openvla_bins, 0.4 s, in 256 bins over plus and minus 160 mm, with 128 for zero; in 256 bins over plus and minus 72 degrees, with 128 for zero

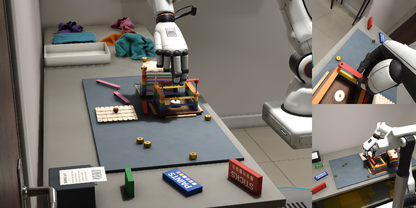R 71 -88 1807, 0 90 43, 22 42 -88, 12, tips 21 49 177, 34 83 178, 9 83 178, -14 60 79, -31 59 72. Base. Camera 711, 0 -93 -36

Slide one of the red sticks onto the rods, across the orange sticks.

128 134 129 128 128 129 0 128 128 128 128 128 128 128 128 128 128 128 128 128 128 128 128 128 128
